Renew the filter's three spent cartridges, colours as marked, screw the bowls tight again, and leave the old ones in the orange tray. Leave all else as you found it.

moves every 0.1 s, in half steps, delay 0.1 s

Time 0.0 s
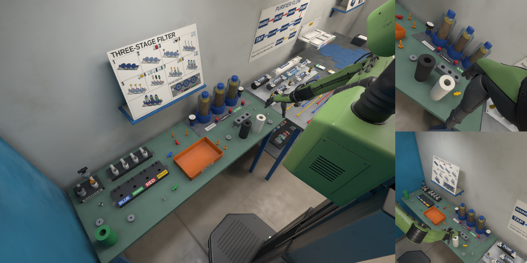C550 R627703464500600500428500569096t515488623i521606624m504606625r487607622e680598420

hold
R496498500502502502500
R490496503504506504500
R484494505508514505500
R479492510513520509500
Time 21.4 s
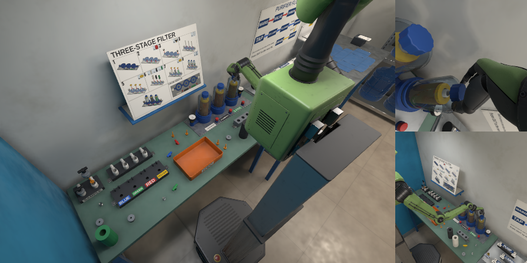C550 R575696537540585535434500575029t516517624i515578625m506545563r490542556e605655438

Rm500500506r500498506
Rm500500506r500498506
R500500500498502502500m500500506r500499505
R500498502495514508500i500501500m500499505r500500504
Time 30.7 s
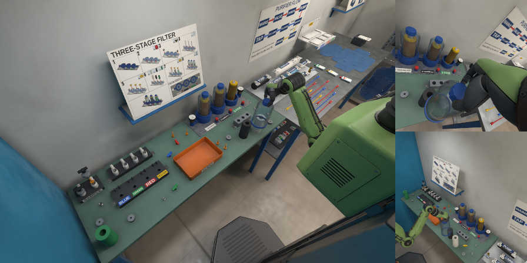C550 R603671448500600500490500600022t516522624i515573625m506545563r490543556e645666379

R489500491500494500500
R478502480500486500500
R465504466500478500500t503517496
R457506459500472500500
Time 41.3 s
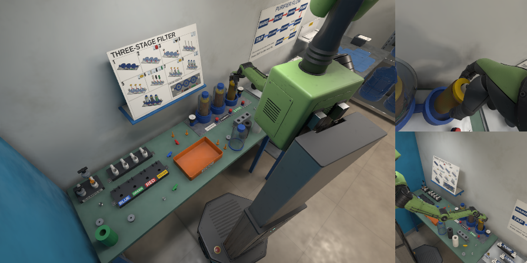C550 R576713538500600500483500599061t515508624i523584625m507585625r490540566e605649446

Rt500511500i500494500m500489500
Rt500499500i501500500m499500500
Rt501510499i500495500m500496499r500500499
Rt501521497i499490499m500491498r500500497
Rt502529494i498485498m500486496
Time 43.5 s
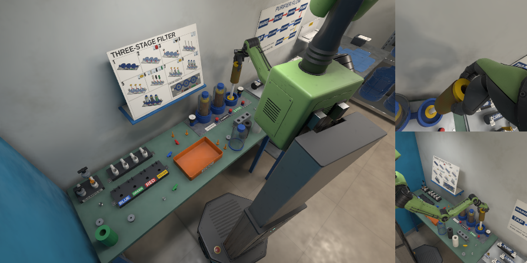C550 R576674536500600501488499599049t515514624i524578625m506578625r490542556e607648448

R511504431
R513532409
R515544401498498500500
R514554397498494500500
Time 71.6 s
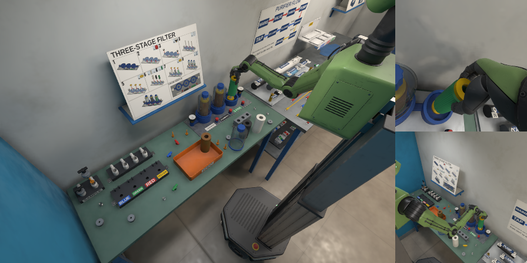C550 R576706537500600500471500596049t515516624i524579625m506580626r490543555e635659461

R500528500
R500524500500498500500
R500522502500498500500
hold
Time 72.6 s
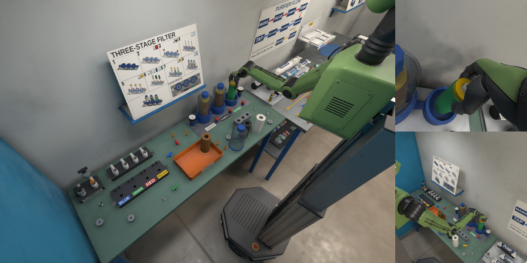C550 R576713537500600500469500595050t515515624i524579625m506580626r490543555e634659460

Rt500498500i500503500m500503500
Rt500497500i500504500m500504500
Rt500492500i500507500m500508500r500499503
Rt500489500i500509500m500509500r500498506
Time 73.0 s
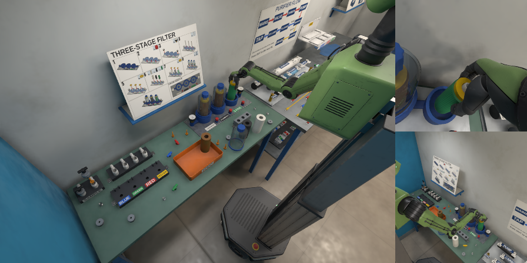C550 R576714537500600500469500595060t515510624i524584625m506585626r490543556e634659460

Rt500492500m500506500r500498508
Rr500498506
Rr500499504
Rr500500502
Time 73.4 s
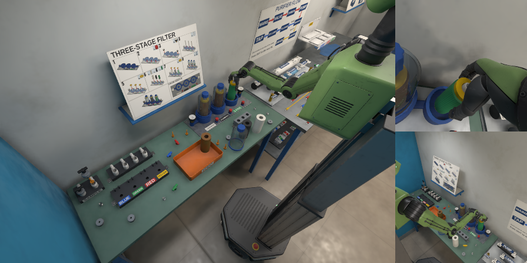C550 R576714537500600500469500595074t515502624i524591625m506591626r490540565e634659460

Rt500501500r500500502
Rt500501500
hold
R500484500
R500456500500504500500
R502434496500506500500
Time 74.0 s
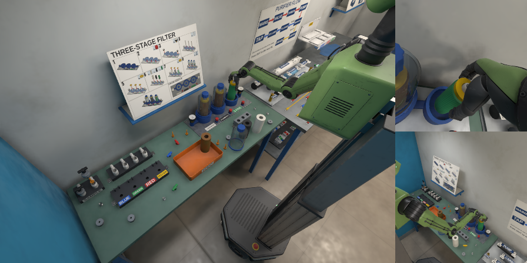C550 R576711537500600500470500595073t515503624i524591625m506591626r490540566e635659461

R501426490500506500500
R500436468500502500500
R501456436500494500500
R501476406500486500500
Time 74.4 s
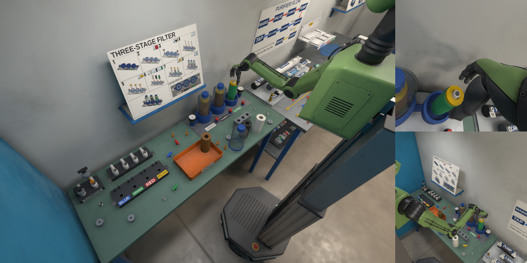C550 R576698533499600500472499596073t515503624i524591625m506591626r490540566e639661459

R502488392500480500500
R502494386498476500500
R499498384498474498500
R497498384498470498500
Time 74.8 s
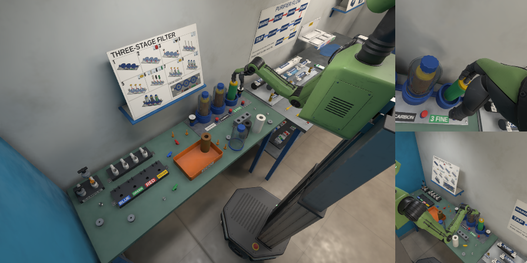C550 R577695511500600501459499591073t515503624i524591625m506591626r490540566e647668445

R497498384500468500500
R499496384500468500500
R499496382498466500500
R499496384498464500500
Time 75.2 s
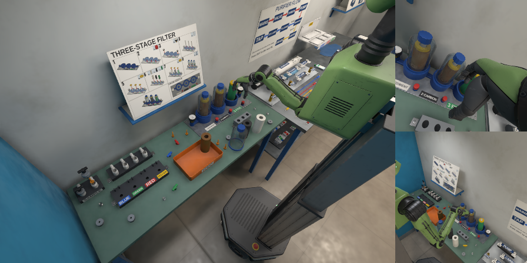C550 R577694487500600501439499579073t515503624i524591625m506591626r490540566e651673428

R500496386498464500500
R498496398498468500500
R498498418498474500500
R498498446500482500500
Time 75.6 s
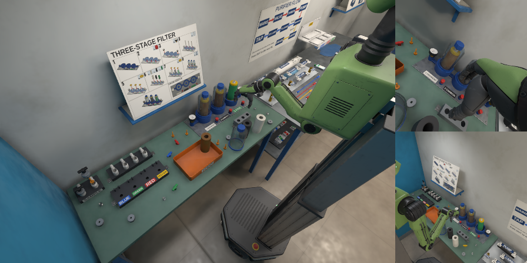C550 R577693465500600500422499562073t515503624i524591625m506591626r490540566e651674409

R498500476
hold
hold
hold
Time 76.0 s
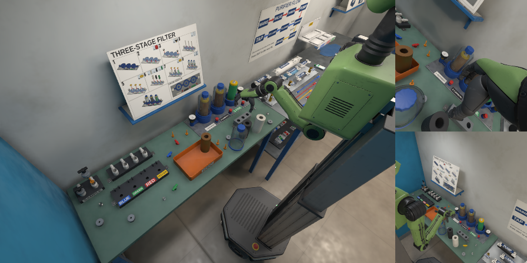C550 R577693460499600500418499557073t515503624i524591625m506591626r490540566e650674405

B497500505
B487500519
R500498498500500500500 B474499538
B464498554
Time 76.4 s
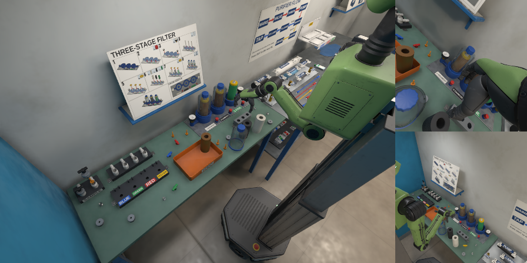C550 R577693457500600500417500555073t515503624i524591625m506591626r490540566e653674403

B461498559
R504498496 B465498552
B475499538
B489499518
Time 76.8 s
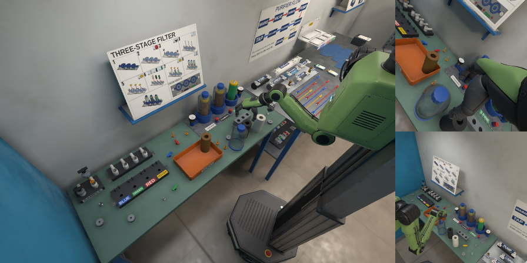C550 R578692437499600500409499541073t515503624i524591625m506591626r490540566e659674397

R492504507
R494502504
hold
hold
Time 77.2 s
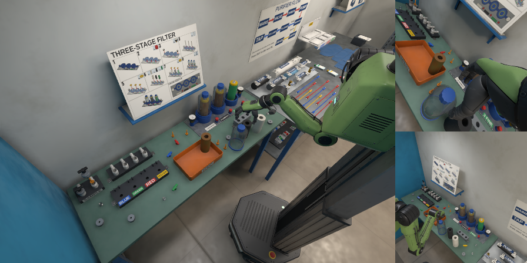C550 R576693436500600500408500540073t515503624i524591625m506591626r490540566e659674397

hold
hold
hold
hold
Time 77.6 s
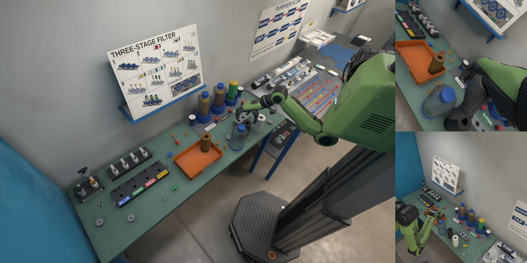C550 R577693436499600500408499540073t515503624i524591625m506591626r490540566e659674397

hold
hold
Ri499500500m501499499 B500500500
Rt500496500i497504500m500485496
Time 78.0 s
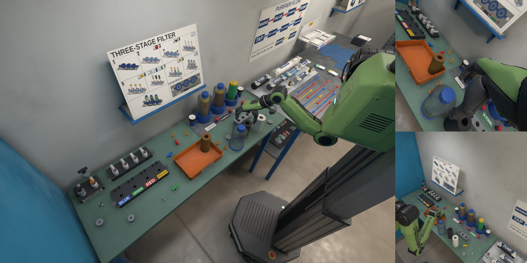C550 R577693436499600500408499540073t515503624i524591625m506591626r490540566e659674397

Rt500491500i494510500m499465482
Rt500487499i493512499m499460463
Rt500489498i494509498m501471455
hold
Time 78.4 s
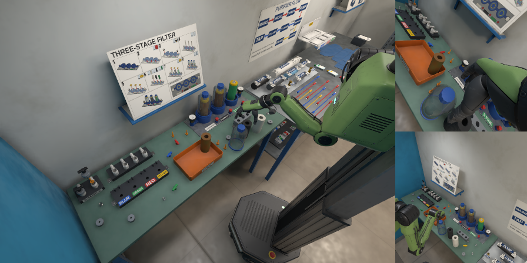C550 R577693436500600500408500540070t515492624i517603625m505550597r490540566e659674397

hold
hold
hold
hold
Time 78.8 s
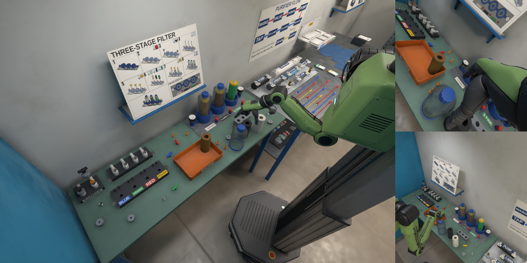C550 R577693436499600500408500540071t515488623i515604624m506544575r490540566e659674397

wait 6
R494518494500498500500t500511502i500495501
R485536491500494498500t500518502i500488501
R485548489500494498500t500516501i500488500
R487548493t500512500
